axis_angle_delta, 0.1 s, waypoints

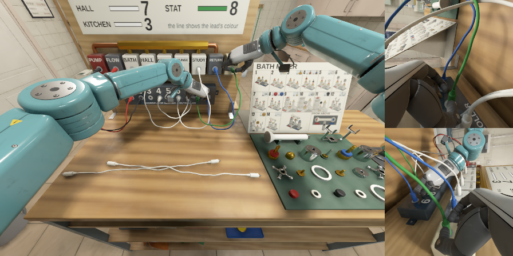R 744 -159 243, 67 7 -74, -2 100 8, 6, tips 20 31 107, 18 62 108, 7 44 65. L 744 -25 114, 65 2 -76, 4 100 7, 8, tips 17 -31 106, 18 -63 108, 6 -43 74. Base. Head 0 41. Camera 199 0 412, 75 0 -66, 0 -100 0

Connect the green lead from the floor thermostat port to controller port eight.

right position: -1.2 -0.2 1.0; rotation: -0.66 -0.68 0.33 0.1; gripper: 0.8; thumb: -0.2 -0.2 0.0; index: -0.1 0.3 0.0; middle: 0.0 0.0 0.6
left position: -1.1 0.2 1.3; rotation: 0.39 -0.39 0.83 0.2; gripper: 1.0; thumb: 0.1 0.3 0.0; index: 0.0 -0.4 0.0; middle: 0.0 0.0 0.1
base: 0.0 0.0 0.0
head: 0.6 -0.3
